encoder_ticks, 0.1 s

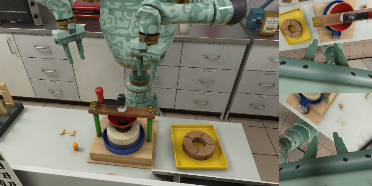R joints 119 56 -115 127 120 -82 42, 380 -207 369, 12 14 -98, 76 -65 0, 40. L joints 95 27 -89 101 123 -108 88, 451 80 363, 8 -4 -100, -36 -93 1, 40. Torso joints 466. Base. Camera 1104 135 790, -78 -10 -62, -12 99 0
3401,2686,738,3495,3412,1117,2525,40,3127,2353,1040,3196,3448,823,3045,40,466,0,0,2048

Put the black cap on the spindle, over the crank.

3403,2684,738,3495,3414,1115,2526,40,3104,2485,1080,3337,3439,819,2919,40,465,0,0,2048
